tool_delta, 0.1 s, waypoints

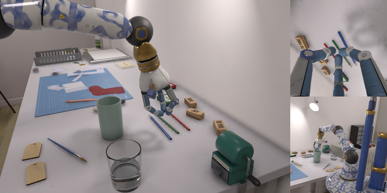R 43 309 615, 25 96 11, -79 14 59, 7, tips 0 -15 144, 8 5 144, -8 5 144. Camera 406, -2 39 92, 100 4 0

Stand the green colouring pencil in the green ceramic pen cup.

R473502540501497499510t500499502i506504503m494504503
